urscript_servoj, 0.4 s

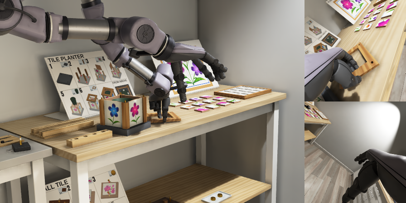R joints -46 17 132 14 -27 -17, 299 -290 273, 39 -7 -92, 86 39 33, 96, tips 15 -12 123, 26 105 124, 5 106 125, -16 106 122, -40 102 103. L joints 10 3 41 -42 -57 112, 394 404 19, 0 0 -100, -5 -100 0, 19, tips 15 -29 124, 22 -63 125, 5 -63 125, -12 -41 58, -27 -39 53. Torso joints 788. Base. Camera -108 -1420 494, 24 95 -21, 97 -25 -3
servoj([-0.7952, 0.2907, 2.3009, 0.2372, -0.4762, -0.2932]) # right
rq_move(0) # right
set_thumb([0.015, -0.012, 0.123]) # right
set_index([0.026, 0.105, 0.124]) # right
set_middle([0.005, 0.106, 0.125]) # right
set_ring([-0.016, 0.106, 0.122]) # right
set_little([-0.040, 0.102, 0.103]) # right
servoj([0.1668, 0.0544, 0.7213, -0.7304, -0.9862, 1.9624]) # left
rq_move(205) # left
set_thumb([0.015, -0.029, 0.124]) # left
set_index([0.022, -0.063, 0.125]) # left
set_middle([0.005, -0.063, 0.125]) # left
set_ring([-0.012, -0.041, 0.058]) # left
set_little([-0.027, -0.039, 0.053]) # left
set_torso([0.788])
set_base([0.000, 0.000, 0.0000])

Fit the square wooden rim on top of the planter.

servoj([-0.0093, 0.0577, 1.2187, -0.6264, -1.2183, 1.7013]) # left
rq_move(245) # left
set_thumb([0.019, -0.062, 0.110]) # left
set_index([0.021, -0.045, 0.118]) # left
set_middle([0.005, -0.046, 0.117]) # left
set_ring([-0.011, -0.041, 0.057]) # left
set_little([-0.027, -0.040, 0.051]) # left
set_base([0.000, 0.000, 0.0001])
